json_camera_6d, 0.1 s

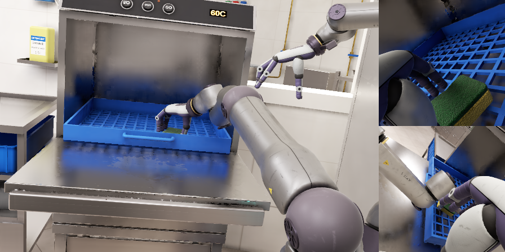R 270 -112 1128, -23 93 27, -94 -29 19, 106, tips 16 -12 136, 28 115 137, 6 116 138, -18 116 134. L -61 22 1344, -28 82 51, 74 52 -43, 70, tips 16 -7 138, 26 -94 139, 5 -91 140, -15 -90 137. Camera 405, 11 -96 -24
{"right": {"position": [0.270, -0.112, 1.128], "rotation": [-0.255, 0.214, -0.943, -0.939, -0.286, 0.189], "gripper": 0.106, "thumb": [0.016, -0.012, 0.136], "index": [0.028, 0.115, 0.137], "middle": [0.006, 0.116, 0.138], "ring": [-0.018, 0.116, 0.134]}, "left": {"position": [-0.061, 0.022, 1.344], "rotation": [0.617, -0.251, 0.746, 0.736, 0.521, -0.433], "gripper": 0.070, "thumb": [0.016, -0.007, 0.138], "index": [0.026, -0.094, 0.139], "middle": [0.005, -0.091, 0.140], "ring": [-0.015, -0.090, 0.137]}}

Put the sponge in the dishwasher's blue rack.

{"right": {"position": [0.270, -0.112, 1.128], "rotation": [-0.255, 0.214, -0.943, -0.939, -0.286, 0.189], "gripper": 0.106, "thumb": [0.016, -0.012, 0.136], "index": [0.028, 0.115, 0.137], "middle": [0.006, 0.116, 0.138], "ring": [-0.018, 0.116, 0.134]}, "left": {"position": [-0.062, 0.022, 1.344], "rotation": [0.616, -0.251, 0.747, 0.736, 0.522, -0.432], "gripper": 0.098, "thumb": [0.017, 0.005, 0.137], "index": [0.027, -0.109, 0.137], "middle": [0.005, -0.110, 0.137], "ring": [-0.017, -0.107, 0.135]}}
